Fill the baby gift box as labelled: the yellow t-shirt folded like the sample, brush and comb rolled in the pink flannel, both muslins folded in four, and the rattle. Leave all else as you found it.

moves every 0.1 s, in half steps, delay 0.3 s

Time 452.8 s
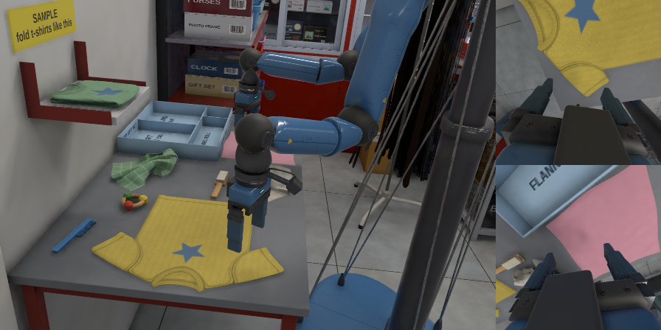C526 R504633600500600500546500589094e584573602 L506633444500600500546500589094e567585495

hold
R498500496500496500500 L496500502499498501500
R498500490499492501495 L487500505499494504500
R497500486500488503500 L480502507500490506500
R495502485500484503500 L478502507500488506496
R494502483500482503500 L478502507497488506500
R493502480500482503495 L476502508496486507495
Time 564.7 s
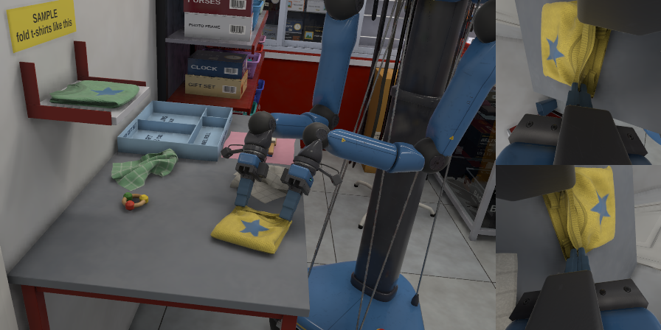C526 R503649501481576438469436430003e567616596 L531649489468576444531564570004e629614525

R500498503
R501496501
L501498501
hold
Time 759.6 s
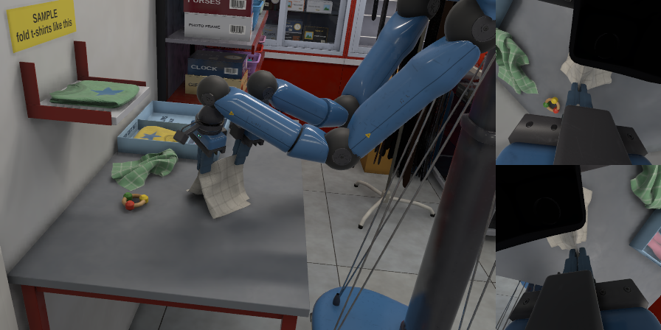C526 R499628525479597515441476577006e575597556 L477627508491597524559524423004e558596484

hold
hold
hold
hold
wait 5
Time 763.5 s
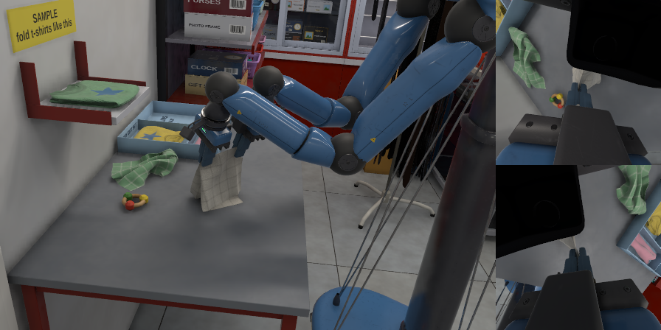C526 R498621527470593523439463570006e577597555 L478621509482593532562536430004e562598482

R495478512505484510500 L506478503506484508500
R494484513502480507500 L506484505503482508500
R490486517502476507500 L505486507500478508500
R485486522503474508500 L506486511502474507500
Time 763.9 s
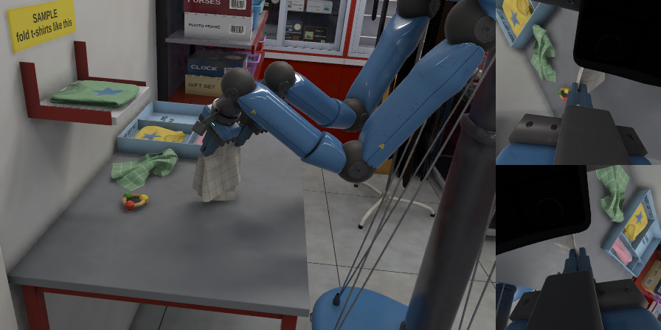C526 R497614529459587528436451559006e579599555 L479614509468587538564549441004e567602480

R484486523503472508500 L506486514503472508500
R481486526502470510500 L508488518503470508500
R480488528503468508500 L508488518503468508500
R480490528503468508500 L507488520503468508500
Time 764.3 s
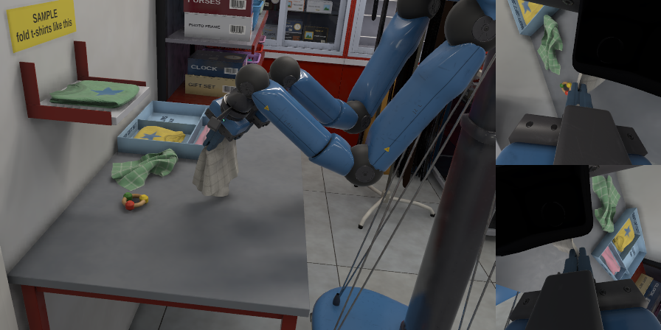C526 R494611533448583520429445544006e583602560 L480610511456583533571555456004e574605482

R480490528503468508500 L508488521503468508500
R479490529503468508500 L508490521502468507500
R479490527502470507500 L507492520503470506500
R481492524503472506500 L508492518503472506500
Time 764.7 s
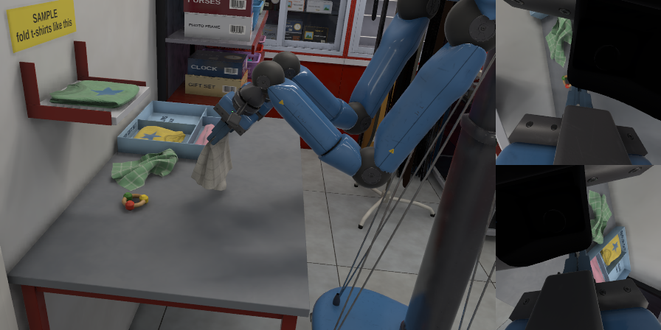C526 R490608539440579508424440524006e585605567 L482608515443579522576561476004e579607486

R483494522503476506500 L508492515503474506500
R485494519502480507500 L506494514503478506500
R489494515502482504500 L505494513502482504500
R492494512502486504500 L503496508500486503500
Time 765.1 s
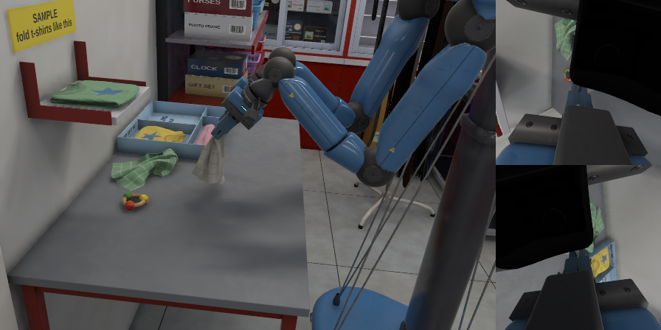C526 R486606545435576495424436505006e586606572 L484606519436576510576565494004e582607489

L502498504
R499498501500498500500
hold
hold
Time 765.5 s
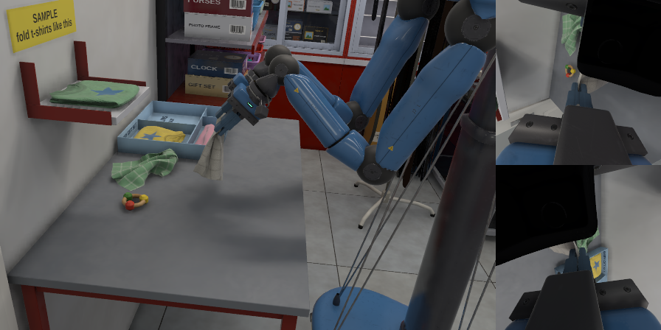C526 R483605548434574488426433495006e586606574 L485605522433574503574567505004e582607491

hold
hold
hold
hold
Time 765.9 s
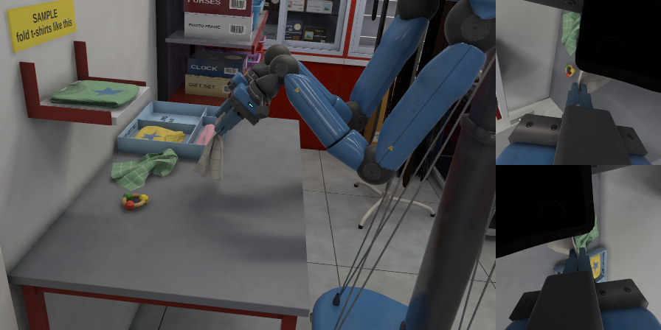C526 R483605548434574488426433495006e585606574 L485605522433574503574567505004e582607491

hold
hold
hold
hold
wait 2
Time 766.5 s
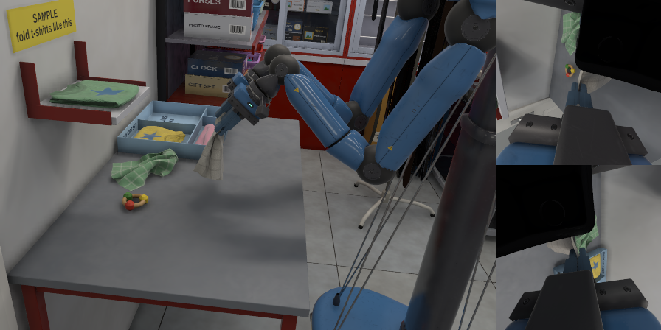C526 R483605548434574488426433495006e585606574 L485605522433574503574567505004e582607491

hold
hold
hold
hold
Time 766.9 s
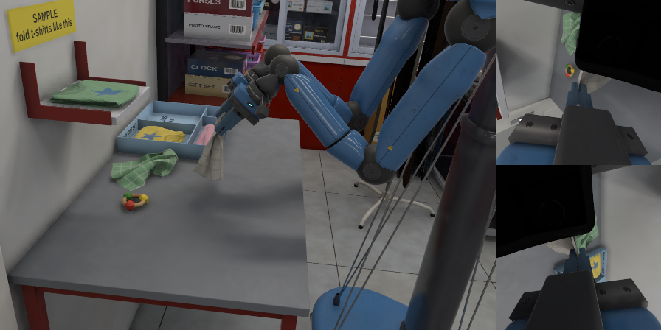C526 R483605548434574488426433495006e585606574 L485605522433574503574567505004e582607491

hold
hold
hold
hold
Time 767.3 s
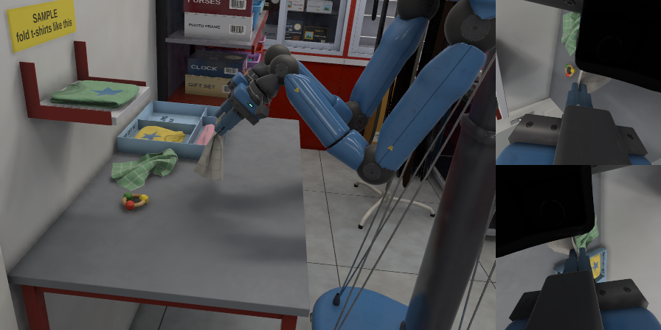C526 R483605548434574488426433495006e585606574 L485605522433574503574567505004e582607491

hold
hold
hold
hold
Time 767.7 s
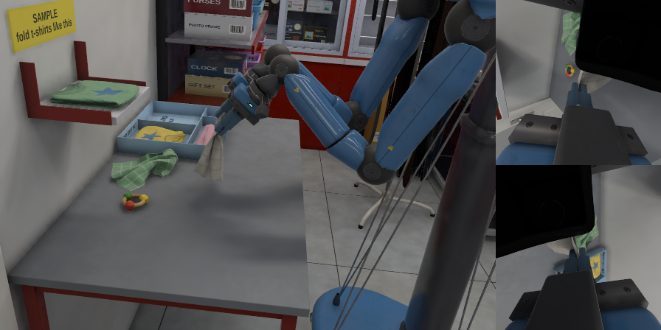C526 R483605548434574488426433495007e585606574 L485605522433574503574567505004e582607491

hold
hold
hold
hold
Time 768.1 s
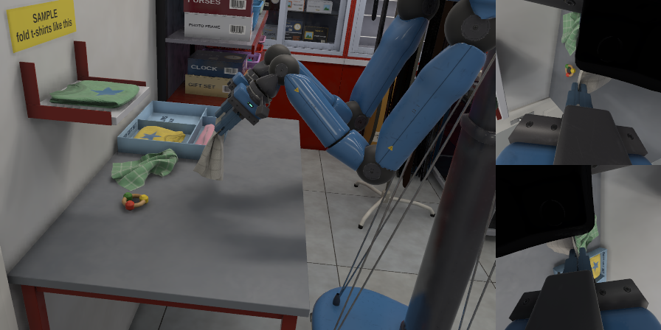C526 R483605548434574488426433495006e585606574 L485605522433574503574567505004e582607491

hold
hold
hold
hold
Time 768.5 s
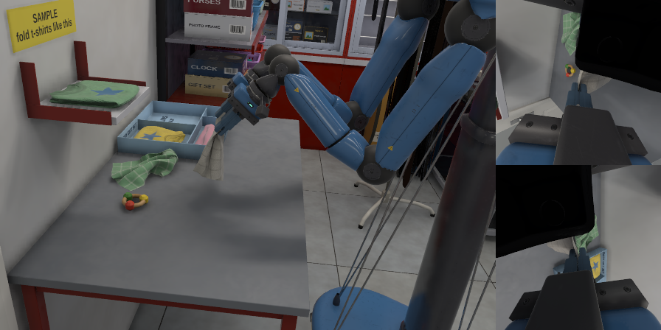C526 R483605548434574488426433495006e585606574 L485605522433574503574567505004e582607491

hold
hold
hold
hold
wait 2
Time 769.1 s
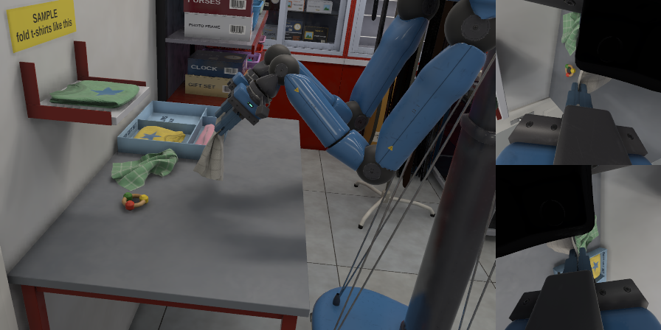C526 R483605548434574488426433495006e585606574 L485605522433574503574567505004e582607491

hold
hold
hold
hold
